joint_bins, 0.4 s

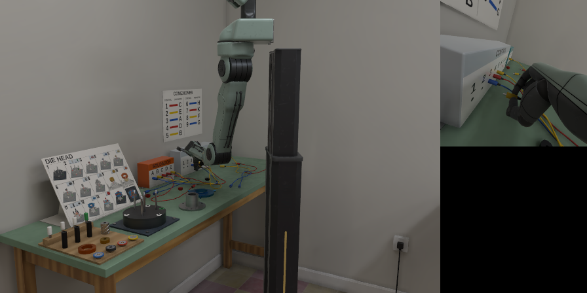R joints 65 18 73 -48 -49 82, 264 -665 48, 11 -46 -88, -54 -77 34, 0, tips 22 42 128, 25 68 130, 8 54 76, -13 51 68. Torso joints 758. Base. Camera 132 1633 586, 1 -98 -18, -100 -1 0

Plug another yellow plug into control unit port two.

121 146 95 114 137 152 0 128 128 128 128 128 128 128 128 128 128 128 128 128 128 128 128
